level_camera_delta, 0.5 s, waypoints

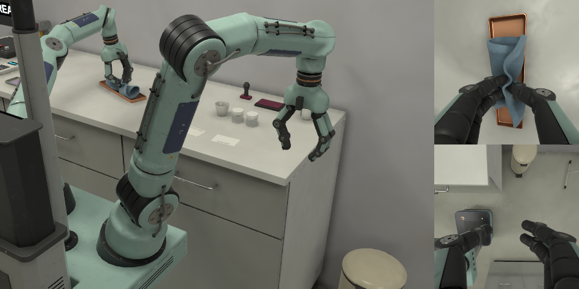R 230 584 1107, 0 100 0, 83 0 -55, 58, tips 0 -41 177, 15 39 178, -15 39 178. L -389 719 1924, 13 98 12, -73 18 -66, 0, tips 0 9 177, 15 -7 178, -15 -14 179. Camera 766, 1 46 89, 100 -2 0

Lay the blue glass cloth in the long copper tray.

R500500500500500500501t500500500i500500500m500500500 L502497502501503499501t500503500i500496500m500502499
